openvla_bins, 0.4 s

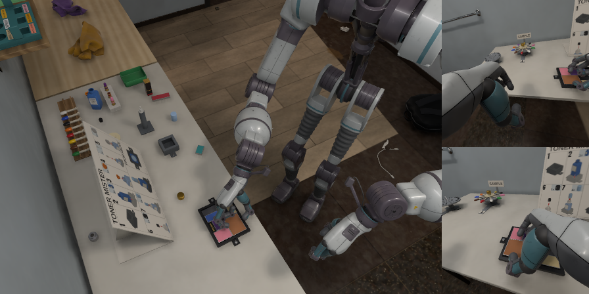R 53 266 1214, 21 91 35, -89 33 -32, 32, tips 24 22 136, 24 94 137, 9 55 92. L 300 297 1076, -29 41 86, 59 -64 50, 26, tips 24 -26 133, 25 -90 135, 9 -54 93. Base. Camera 1166, 1 -59 -81

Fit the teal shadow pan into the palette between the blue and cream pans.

123 108 125 127 132 134 52 128 132 126 130 124 126 128 128 128 128 128 128 128 128 128 57 128 128 128 128 128 128 128 128 128 128 128 128
